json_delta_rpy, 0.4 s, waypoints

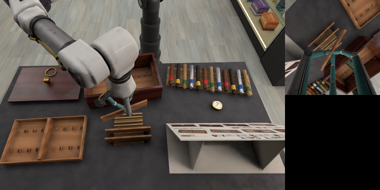R 492 -451 994, -7 -1 -100, -98 17 7, 3, tips 0 -11 199, 6 4 198, -3 4 199. Base. Camera 775 -543 1541, -45 27 -85, 54 84 -2

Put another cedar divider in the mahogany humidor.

{"arm": {"position": {"x": -87.0, "y": -4.6, "z": 28.3}, "rotation": {"roll": -0.3, "pitch": 6.7, "yaw": 30.2}, "grip": 0.00, "thumb": {"thumb_x": 0.0, "thumb_y": 11.6, "thumb_z": -4.2}, "index": {"index_x": -10.4, "index_y": -6.9, "index_z": -4.6}, "middle": {"middle_x": 11.4, "middle_y": -9.6, "middle_z": -5.9}}, "base": {"forward": 0.0, "left": -0.1, "turn_left": 0.0}}
